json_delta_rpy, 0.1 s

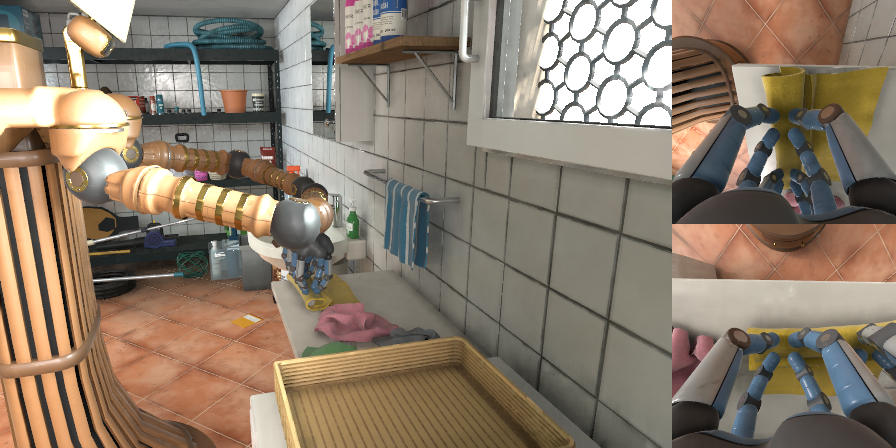R 607 -46 52, -7 1 -100, 74 68 -5, 25, tips 0 -22 179, 22 0 179, 0 22 179, -23 0 179. L 607 88 52, -8 1 -100, 74 67 -5, 26, tips 0 23 179, 22 0 179, 0 -22 179, -22 0 179. Base. Camera 264 -1393 611, 29 92 -25, 95 -31 -1

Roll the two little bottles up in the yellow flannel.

{"right": {"position": {"x": 3.0, "y": -0.1, "z": 0.6}, "rotation": {"roll": 0.1, "pitch": -1.4, "yaw": 0.0}}, "left": {"position": {"x": 3.5, "y": -0.3, "z": 0.6}, "rotation": {"roll": 0.0, "pitch": -1.3, "yaw": 0.0}}}
